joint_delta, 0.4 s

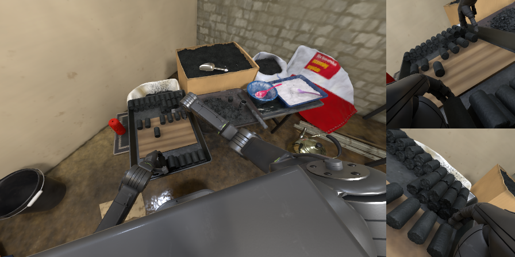R joints 36 14 -38 74 13 -65 36, 621 -111 85, -1 3 -100, 100 -1 -1, 75, tips 12 -4 104, 20 83 105, 5 83 105, -8 34 56, -18 33 50. L joints -9 24 -36 127 -4 -69 51, 359 66 79, 0 -26 -97, -100 -1 0, 58, tips 13 -3 105, 20 -74 106, 5 -73 105, -8 -35 48, -18 -35 43. Torso joints 475. Base. Camera 119 -20 683, 53 -16 -84, -29 -96 0

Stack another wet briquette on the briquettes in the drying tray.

R548465499348507591465499t500501500i500500500m500500500r500500500l500500499 L491492490470482532504485t500492500i500503500m500506499r499499499l500500500 B500500500
